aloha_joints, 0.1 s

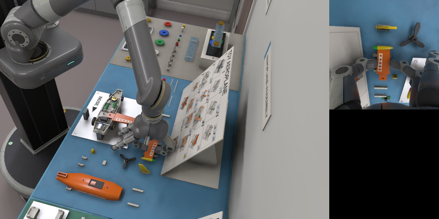R joints -44 50 -53 98 29 66 107, 625 62 17, 0 0 -100, -88 -47 0, 27, tips 0 -28 158, 30 118 163, 0 22 160, -30 120 162. Torso joints 654. Base. Camera 1006 -385 887, -40 53 -75, 75 66 7
[-0.769, 0.875, -0.930, 1.719, 0.509, 1.159, 1.862, 0.18, 0.000, -0.028, 0.158, 0.030, 0.118, 0.163, 0.000, 0.022, 0.160, -0.030, 0.120, 0.162, 0.654, 0.000, 0.000, 0.000]

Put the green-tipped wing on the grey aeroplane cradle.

[-0.774, 0.843, -0.937, 1.719, 0.470, 1.177, 1.830, 0.08, 0.000, -0.022, 0.156, 0.030, 0.110, 0.169, 0.000, 0.014, 0.157, -0.030, 0.112, 0.168, 0.654, 0.000, 0.000, 0.000]
